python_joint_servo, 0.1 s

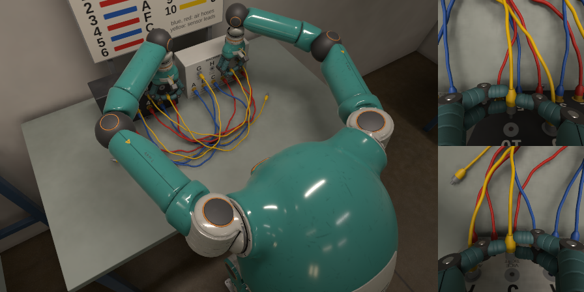R joints 106 52 -63 78 90 -100 -43, 589 -162 106, 1 0 -100, -3 100 0, 7, tips 0 -13 129, 12 10 130, -12 11 130. L joints 109 44 -66 73 90 -98 -41, 592 104 105, 1 0 -100, 8 100 0, 7, tips 0 13 129, 12 -11 130, -12 -11 130. Torso joints 413. Base. Camera -86 341 850, 46 -32 -83, -53 -85 3
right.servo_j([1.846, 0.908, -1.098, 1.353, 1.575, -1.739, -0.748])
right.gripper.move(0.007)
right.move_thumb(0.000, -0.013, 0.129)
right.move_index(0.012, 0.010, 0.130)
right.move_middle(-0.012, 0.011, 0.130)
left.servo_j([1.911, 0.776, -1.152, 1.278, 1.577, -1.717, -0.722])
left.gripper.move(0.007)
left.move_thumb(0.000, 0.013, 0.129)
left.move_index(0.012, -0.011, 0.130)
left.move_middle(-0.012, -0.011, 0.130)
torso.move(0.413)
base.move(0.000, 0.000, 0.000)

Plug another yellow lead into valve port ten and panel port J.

right.servo_j([1.849, 0.895, -1.101, 1.324, 1.564, -1.734, -0.763])
right.gripper.move(0.000)
right.move_thumb(0.000, -0.003, 0.123)
right.move_index(0.012, 0.001, 0.124)
right.move_middle(-0.012, 0.003, 0.126)
left.servo_j([1.913, 0.765, -1.154, 1.252, 1.568, -1.712, -0.737])
left.gripper.move(0.000)
left.move_thumb(0.000, 0.003, 0.124)
left.move_index(0.012, -0.001, 0.125)
left.move_middle(-0.012, -0.003, 0.125)
